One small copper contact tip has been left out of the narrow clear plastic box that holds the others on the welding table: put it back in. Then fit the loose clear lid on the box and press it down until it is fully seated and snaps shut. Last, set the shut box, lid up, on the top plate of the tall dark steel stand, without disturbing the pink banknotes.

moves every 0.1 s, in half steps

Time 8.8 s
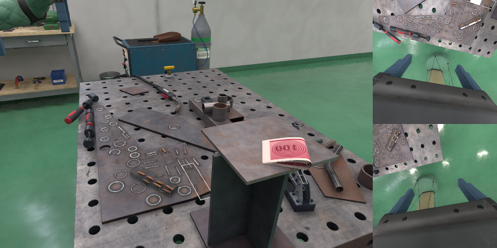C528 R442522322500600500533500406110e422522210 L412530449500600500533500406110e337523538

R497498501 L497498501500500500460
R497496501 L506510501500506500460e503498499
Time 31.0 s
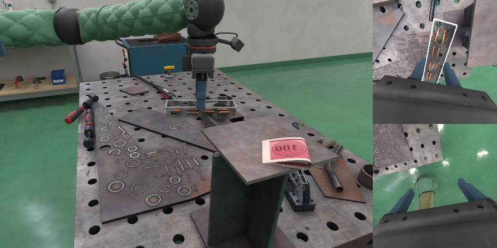C528 R442522321500600500533500406110e423522211 L509566398500600500503500400044e404530471

L564422465501472498500
L562440452501472498500
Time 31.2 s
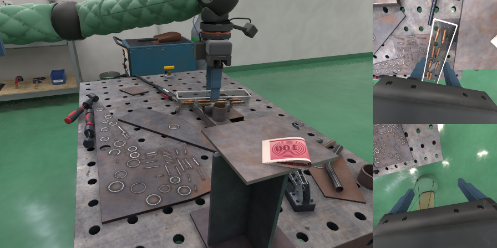C528 R442522322500600500533500406110e423522211 L516558394499600500513500401044e408525462

L565452438501472498500
L563478430501474498500
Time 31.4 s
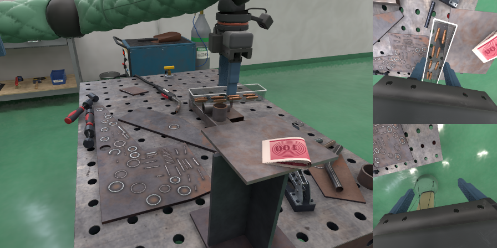C528 R442522321500600500533500406110e423522211 L524554387499600500523500403044e412521450

L555498428501478498500
L543516437501482498500
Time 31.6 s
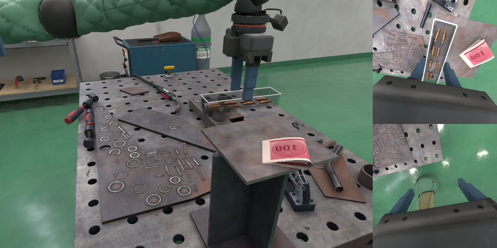C528 R442523321500600500533500406110e423522211 L530555379499600500531500405044e414519436

L529524452501486498500
R495496504 L514530476499492497500
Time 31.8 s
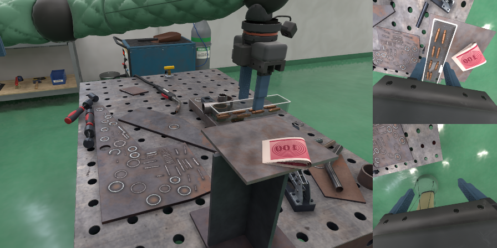C528 R442522321500600500533500406110e423522211 L533558375499600500535501406044e416519425

L501528494
L497516505
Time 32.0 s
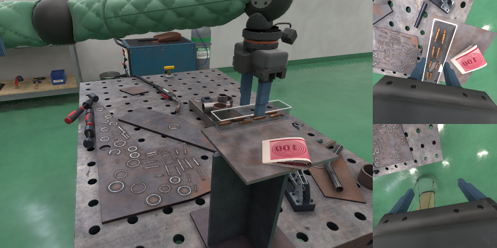C528 R442522322500600500533500406110e423522212 L533561375500600500535500406044e416521424

L494504503500500500500
hold
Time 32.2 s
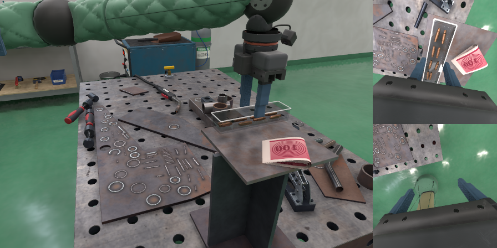C528 R442522322500600500533500406110e423522211 L533562375500600500535500406044e416521424

hold
hold
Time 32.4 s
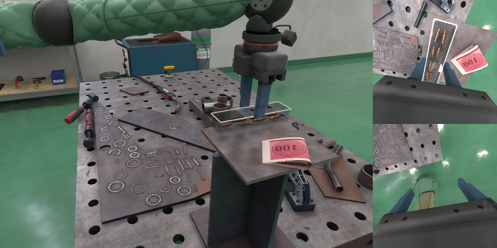C528 R442522321500600500533500406110e423522211 L533562374500600500535500406044e416521424

L495496501
hold
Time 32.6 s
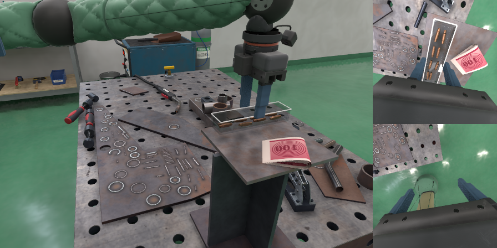C528 R442522321500600500533500406110e423522211 L533562374500600500535500406044e416521424

R496496502
hold
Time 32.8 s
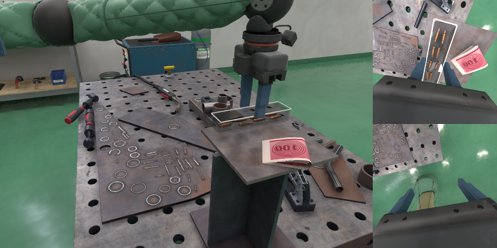C528 R442522322500600500533500406110e423522211 L533562374500600500535500406044e416521424

hold
L493500501
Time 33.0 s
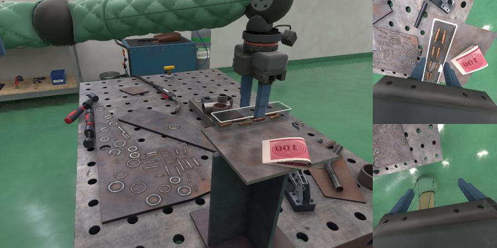C528 R442522321500600500533500406110e423522211 L533562374500600500535500406044e416521424

L495508501
L495512501e501504457
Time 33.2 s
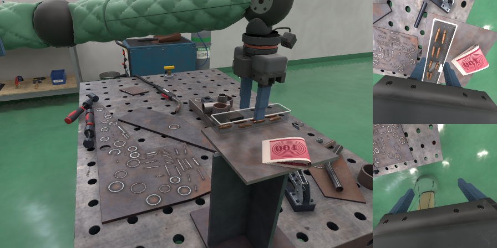C528 R442522321500600500533500406110e423522211 L533563374500600500535500406044e416522424

L495510501e501502457
L494506503e502502460
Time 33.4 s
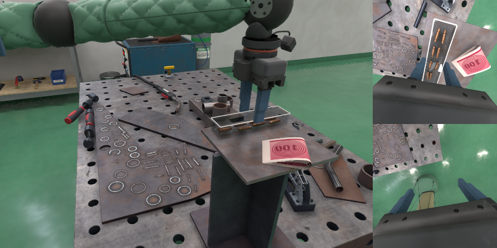C528 R442522321500600500533500406110e423522211 L533565374500600500535500406044e416522424

R496496502 L494504503
L495500501
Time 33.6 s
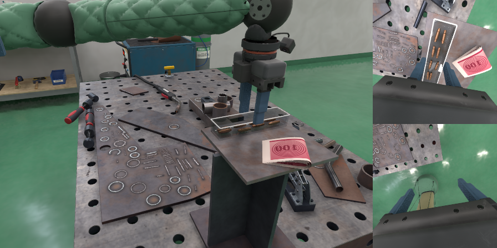C528 R442522321500600500533500406110e423522211 L533565375500600500535500407044e416522425

hold
hold
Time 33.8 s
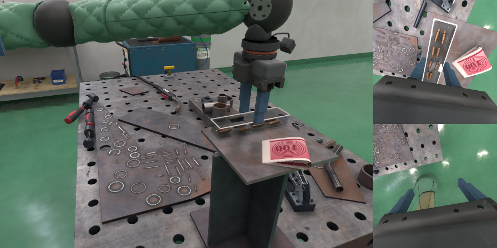C528 R442522321500600500533500406110e423522211 L533565375500600500535500406044e416522424

hold
L493500501500500500514
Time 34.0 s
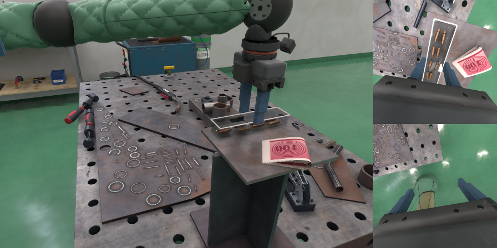C528 R442522321500600500533500406110e423522211 L533565375500600500535500406044e416522424

hold
hold
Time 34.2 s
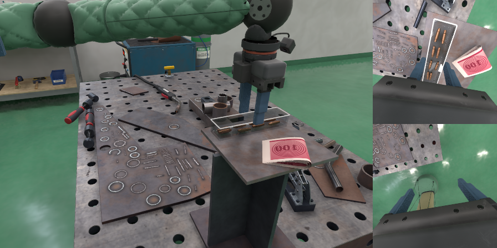C528 R442522321500600500533500406110e423522211 L533565374500600500535500406056e416522424

hold
hold
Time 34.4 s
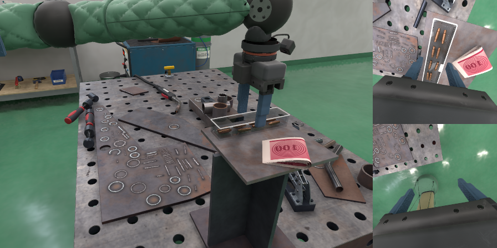C528 R442523321500600500533500406110e423522211 L533566374500600500535500406058e416522424

hold
L495488501
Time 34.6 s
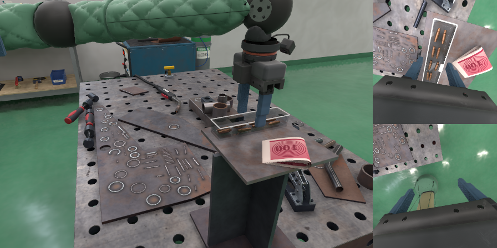C528 R442522321500600500533500406110e423522211 L533566374500600500535500406058e416522425

L495464501
L487440502
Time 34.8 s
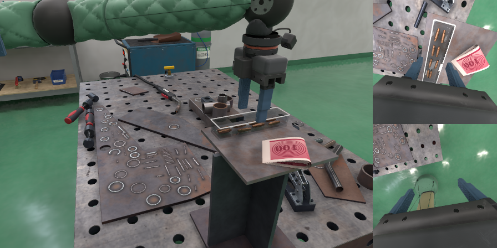C528 R442522321500600500533500406110e423522211 L533561374500600500535500406058e416521424

L467424506
L448424510
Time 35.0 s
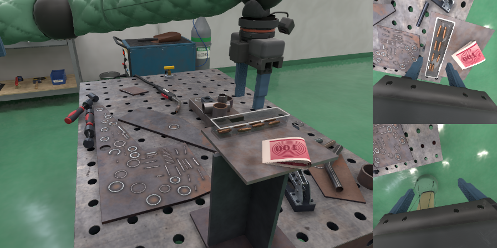C528 R442523321500600500533500406110e423522212 L530554375500600500536500407058e415518428

L440434512
L441450510
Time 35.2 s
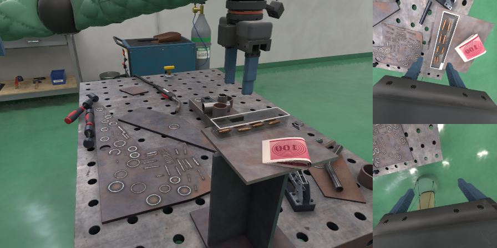C528 R442522322500600500533500406110e423522211 L524548376501600500535500406058e414516436

L455466507
L468476503e498496503
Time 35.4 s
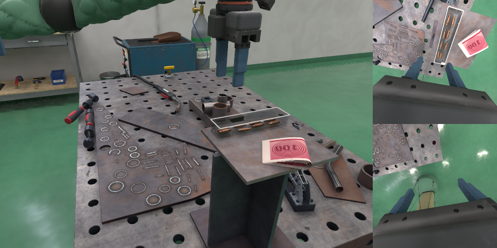C528 R442522322500600500533500406110e423522211 L520545377501600500535500406058e413516441

L482488499e502496488
hold
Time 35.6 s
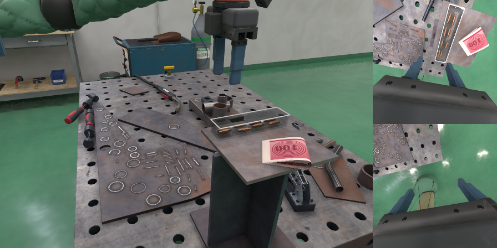C528 R442522321500600500533500406110e423522211 L519544377500600500535500406058e413515443

hold
hold
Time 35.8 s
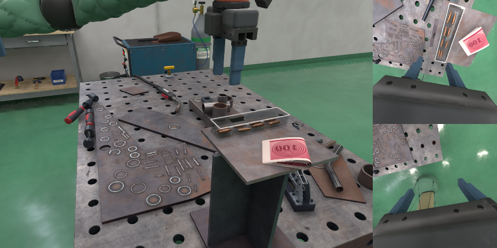C528 R442523321500600500533500406110e423522211 L519544377500600500535500407058e413515443

hold
L496496502
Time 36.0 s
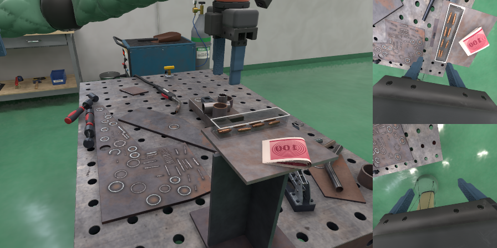C528 R442522322500600500533500406110e423522211 L519544377500600500535500407058e413515443

L495496501
hold
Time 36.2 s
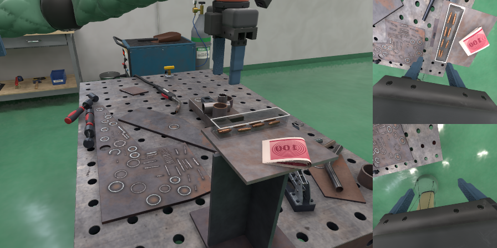C528 R442522322500600500533500406110e423522211 L519544377500600500535500406058e413515443

hold
hold
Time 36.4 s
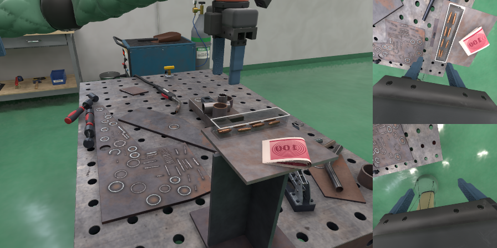C528 R442522321500600500533500406110e423522211 L518544377500600500535500406058e413515443

hold
hold
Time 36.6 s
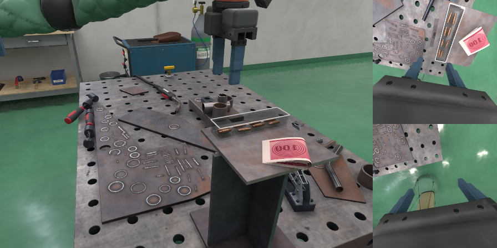C528 R442522321500600500533500406110e423522211 L518544377500600500535500406058e413515443

hold
hold
